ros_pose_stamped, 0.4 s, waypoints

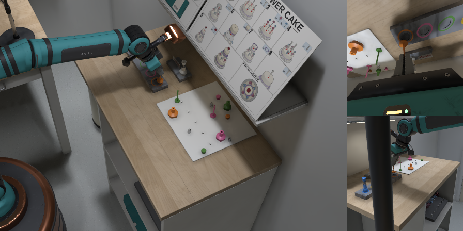R 829 -21 92, 44 -4 -89, 8 100 0, 3. Camera 226 -1099 1415, 33 52 -79, 87 -48 4
pose: {position: {x: 0.8288, y: -0.0209, z: 0.0916}, orientation: {x: 0.039, y: 0.973, z: -0.010, w: 0.229}}
gripper: {position: 0.0034}

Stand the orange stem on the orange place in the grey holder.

pose: {position: {x: 0.8209, y: -0.0094, z: 0.0859}, orientation: {x: 0.039, y: 0.973, z: -0.008, w: 0.228}}
gripper: {position: 0.0001}
